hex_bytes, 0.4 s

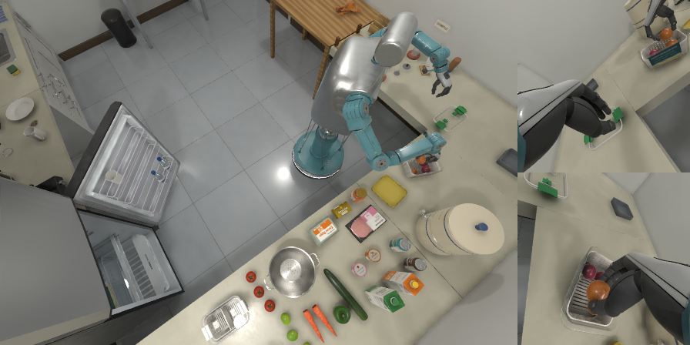R 889 1244 545, -20 98 1, 97 20 -17, 40, tips 15 19 124, 21 73 125, 4 74 125. L 1013 1151 932, 9 99 -11, -60 14 79, 14, tips 15 -32 125, 21 -61 126, 4 -61 125. Base. Camera 1974, -5 93 36, 100 6 0

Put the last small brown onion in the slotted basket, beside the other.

80780E82F800800800BD8800800800800800800800800800800800800800800800DA7800800800800800800800800800800800800
